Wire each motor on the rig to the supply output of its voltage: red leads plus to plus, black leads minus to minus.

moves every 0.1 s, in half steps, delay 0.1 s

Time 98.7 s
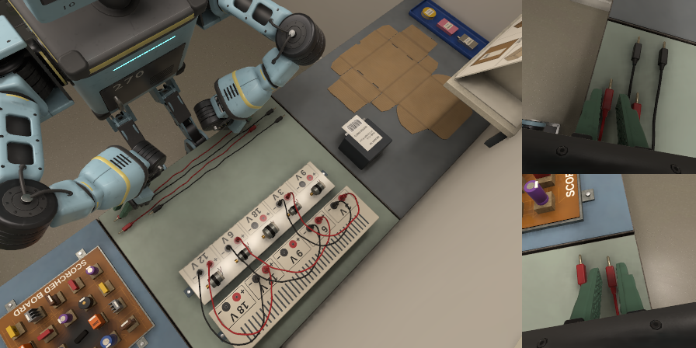C568 R412722310451574454431499573019e404635285 L502723396549574547569500428019e531633391

hold
R500516500 L500514500500502500500
R501532499499502499500 L500526500500504500500
R501530499 L500526500
R501518501 L500516500e509522505
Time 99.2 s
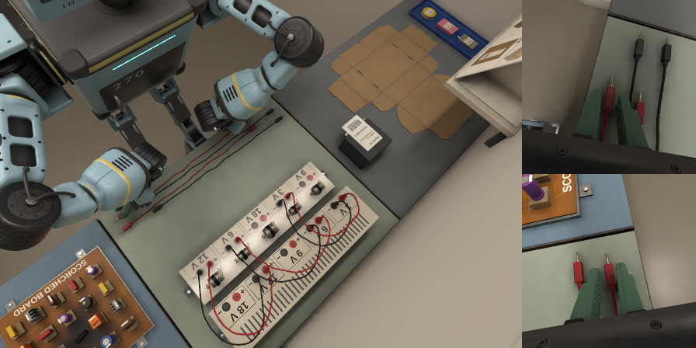C568 R412726310451574454432500573019e405637285 L502726396549574546568500427019e531635390

R500510503500500500500 L500508500
hold
hold
R500504500503500500481 L501504501501500501481
hold
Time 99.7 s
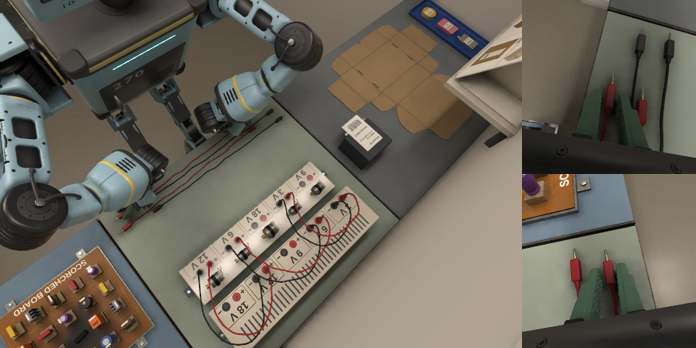C568 R412728310451574454432501573019e406639286 L502728396550574545568500426019e531638390

hold
R500504500500500500500
hold
hold
hold
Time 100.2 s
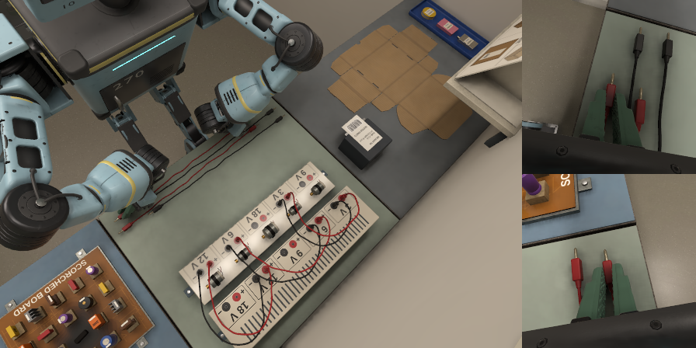C568 R412728310451574453432501573010e406639286 L502728395550574545568500426010e531638390

hold
R500482503511500491500 L499480501492500509500
R503458503519502482500e418476478 L503458500484500518500
R517448496521502476500e402466478 L514448491479498524500
R531454490522502475500e413466487 L525454484476498527500
R544460486524502473500 L534460479473498527500
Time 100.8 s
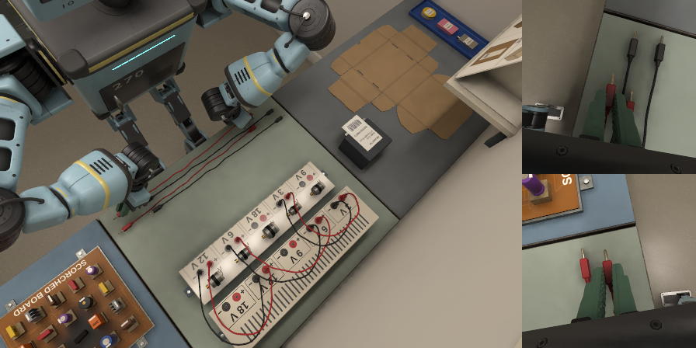C568 R415720310462585464432501574010e392634282 L504720394539585536568500427010e538630400

R547464486527504473500 L540464476473496527500
R550468486525504472500 L541466475473496527500
R551470484525504472500 L541468472475496526500
R557470484524506473500 L544470472475494526500e519496605
R560468483522508472500 L545468470473492524500
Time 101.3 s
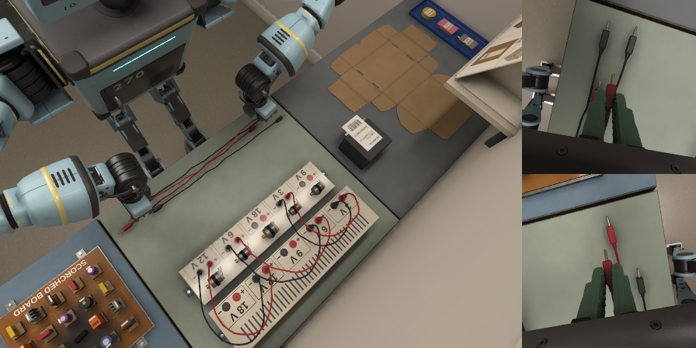C568 R427711306482597484434500576010e373629281 L513711388517597517570500429010e550623431

R561468485522510472500 L545466467472490523500
R563468486522512472500 L545466467473488524500
R567464484519516472500 L546462463475486523500
R570462484518518473500 L547462462474484520500
R573462484518520473500e504496498 L547462462474482517500
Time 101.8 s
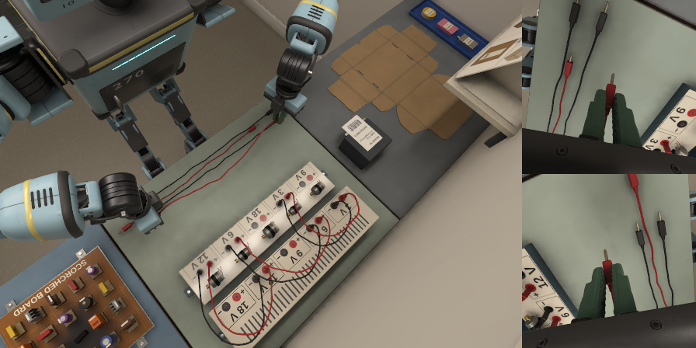C568 R445700301510599506444501583010e366630282 L527700378492599490578500437010e552626454

R576462487517520472500 L544464462474480517500
R581462486513522474500 L541466459475478516500e497506524
R588466485511526475500 L540470458477476514500e498506517
R595468483510528474500 L537474458477474511500e498504514
R600470484508528475500 L531482458477472511500
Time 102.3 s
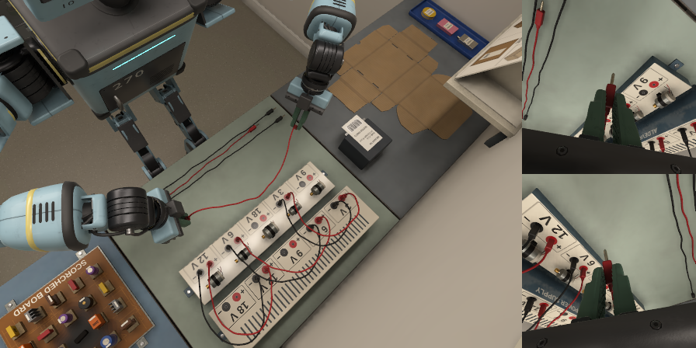C568 R467691297536592514463500593010e371629282 L538692368482592466589500454010e551629463

R602468484506528476500 L528482456476472509500
R605474483504530477500 L527488457479472508500
R608476483503530479500e566490507 L524490457479472506500
R609476482502530480500 L521494458480470504500
R609476482499530480500 L519496458482470503500
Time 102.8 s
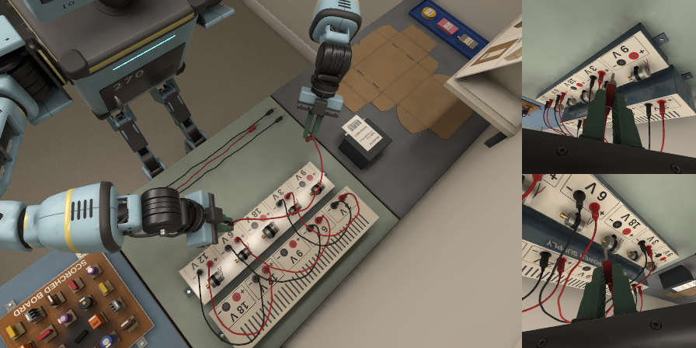C568 R496683293557582506489500599010e386629282 L545688356488582444598500479010e552631464

R608482483497532482500 L519500458483472501500
R608482483497532482500e584496526 L519500458482472500500
R607490482497530482500e584498532 L519508461482470500500
R602506481496530483500e587508537 L517526462484472500500
R591526484495528485500 L515548465486474498500
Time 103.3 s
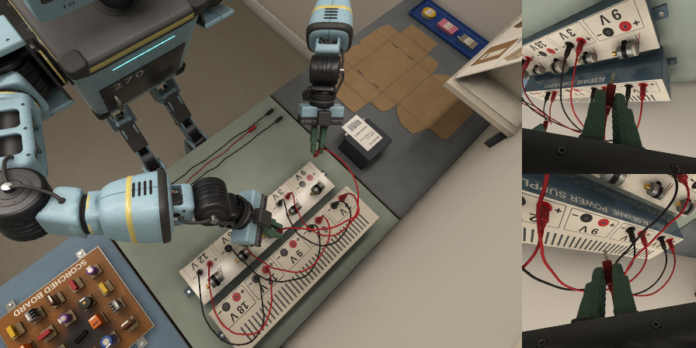C568 R525678288569571488517500598010e408628288 L550689345505571430600500506010e552631459

R557558489496522489500 L511576478490480499500
R520582496498512496500 L504592493496488499500
R500576497499506499500 L500584500499494499500e503544484
R497558500e509526502 L499562501500496500500e501534487
R497532500500502500500 L501534501e500522494
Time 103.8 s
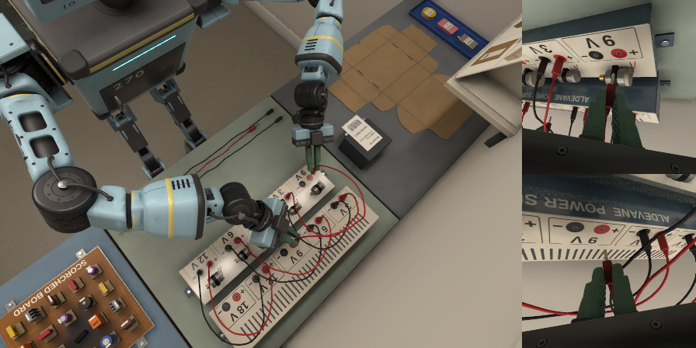C568 R535694286571567477531500595010e421638294 L552709341514567427598500519010e554642452

L502512501e500506500
hold
hold
hold
hold
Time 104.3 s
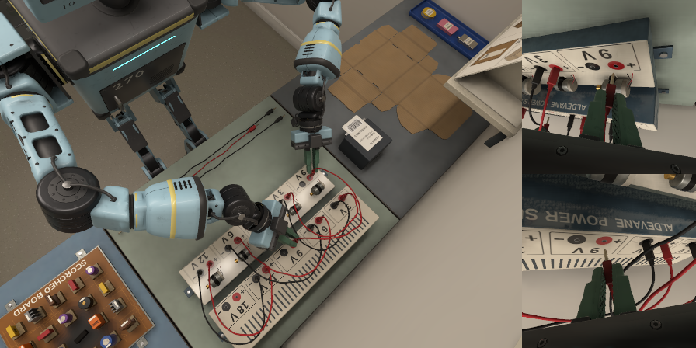C568 R534697286571567476532500595010e422639294 L552711341514567427598500519010e554645452

hold
hold
hold
R500502500
R501508501 L500506500
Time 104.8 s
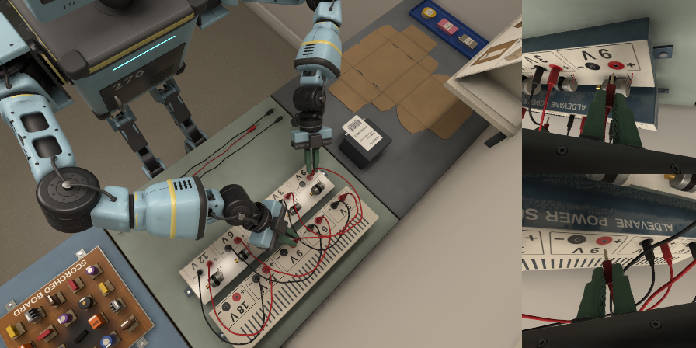C568 R534697286571567476532500595010e422639294 L552711341514567427598500519010e554645452

R501514501 L503514500
R501522501 L503520500
R500526500 L500524500
R500528500 L499528501
R500528500 L500528500
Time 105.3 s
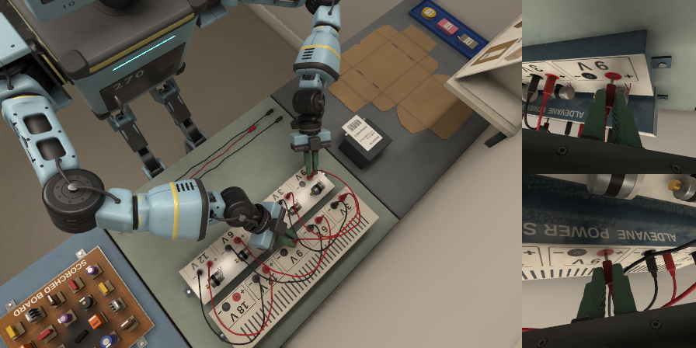C568 R535701286571566476532500595010e422642294 L552716341515567427598500519010e554647451

R500534500 L500532500
R500532500 L500532500
R500536500 L500534500
R500538500 L500532500
L500534500
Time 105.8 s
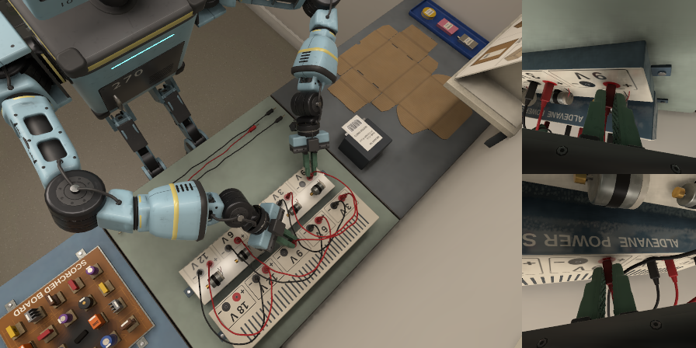C568 R534704286572565476532500595010e422645294 L552718341515565426598499519010e554651451

R500532500502500507500 L500532500
hold
R500534500 L500530500
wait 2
R500516500 L500514500
R500500500 L500500500
R500498500 L500498500
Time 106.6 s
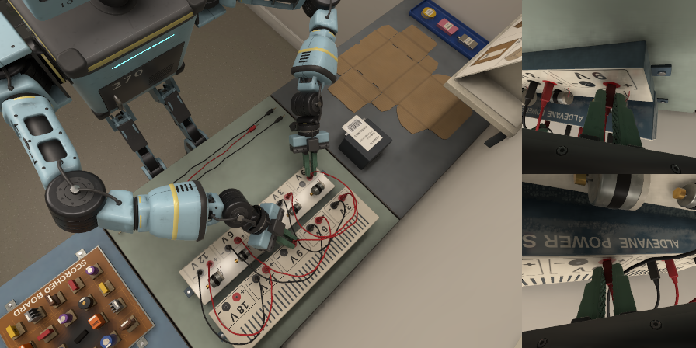C568 R535704286572565476532500595010e422646294 L552718341515565426598499519010e554651452

hold
hold
R499500501500500500510 L499500501500500500510
R499502501500500500509 L499502501500500500509
hold
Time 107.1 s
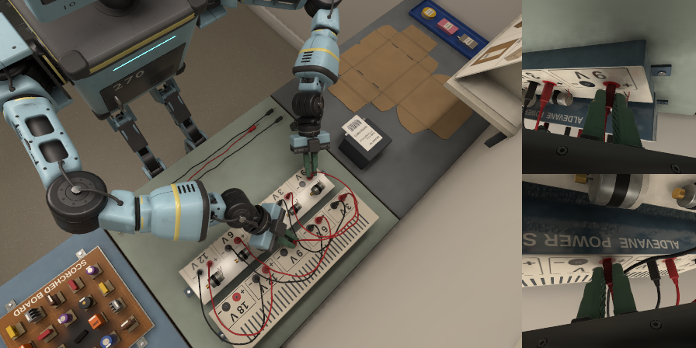C568 R535704286570567476532500595010e422645294 L552718341514567427598500519011e554650451

R500502500
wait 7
R499502501
hold
R500502500
hold
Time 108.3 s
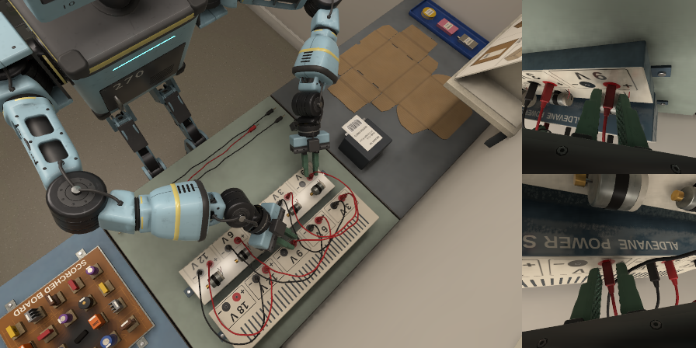C568 R534704286570567476532500595019e422645294 L552718341514567427598500519019e554650451

R497498500 L501500501
R481482507499498504500 L499492510504502498500
R460462512498496509500 L494480522508504497500
R439444518497494513500e456438477 L492468533512506495500
R426438523497492516500e449426479 L491466540515508495500
R415442527496490523500e448430483 L486466546521512494500
